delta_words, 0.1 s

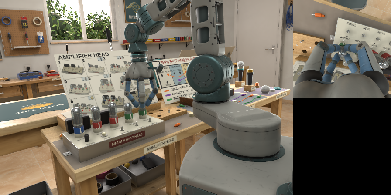R -32 198 809, 0 100 -1, -99 0 -11, 22, tips 0 -20 157, 22 0 157, 0 21 158, -20 0 157. Base. Camera 306, -1 22 98, 100 7 0

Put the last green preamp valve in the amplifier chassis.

R up 3 tipaway 0 close 1t500499500i501500500m500501500r499500500 B500500500
